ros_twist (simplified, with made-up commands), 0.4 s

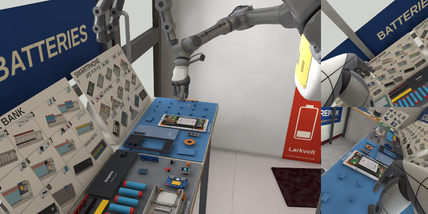R 538 -195 910, -13 3 -99, 7 100 2, 17, tips 15 25 122, 18 69 124, 7 47 80, -11 44 72. L 483 506 1346, 0 0 -100, -100 0 0, 104, tips 9 10 133, 25 -112 135, 6 -113 135, -11 -113 131. Base. Camera 299 1016 1464, 25 -87 -43, -96 -27 -1

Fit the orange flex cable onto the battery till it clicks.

right_twist: {linear: {x: 0.023, y: -0.081, z: -0.011}, angular: {x: -0.01, y: 0.03, z: -0.02}}
right_gripper: {position: 0.008}
right_thumb: {thumb_x: 0.003, thumb_y: 0.014, thumb_z: 0.000}
right_index: {index_x: 0.002, index_y: -0.001, index_z: 0.002}
right_middle: {middle_x: 0.000, middle_y: 0.000, middle_z: 0.000}
right_ring: {ring_x: 0.000, ring_y: 0.000, ring_z: 0.000}
left_twist: {linear: {x: 0.000, y: -0.001, z: 0.000}, angular: {x: 0.00, y: 0.00, z: 0.00}}
left_gripper: {position: 0.104}
left_thumb: {thumb_x: 0.000, thumb_y: 0.000, thumb_z: 0.000}
left_index: {index_x: 0.000, index_y: 0.000, index_z: 0.000}
left_middle: {middle_x: 0.000, middle_y: 0.000, middle_z: 0.000}
left_ring: {ring_x: 0.000, ring_y: 0.000, ring_z: 0.000}
cmd_vel: {linear: {x: 0.000, y: 0.000}, angular: {z: 0.000}}
